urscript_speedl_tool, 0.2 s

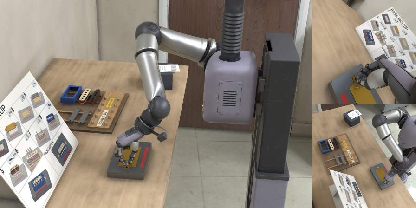R -85 911 1363, -4 100 -1, -98 -4 -17, 3, tips 12 31 105, 21 47 106, 5 47 106, -8 36 47. Base. Camera 1809, 0 46 89, 100 -1 0

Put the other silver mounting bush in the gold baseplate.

speedl(in_tool([0.005, 0.002, 0.012, 0.00, 0.00, 0.00]), a=5)
rq_move(255)
set_thumb([0.000, 0.000, 0.000])
set_index([0.000, 0.000, 0.000])
set_middle([0.000, 0.000, 0.000])
set_ring([0.000, 0.000, 0.000])
set_base([0.000, 0.000, 0.00])
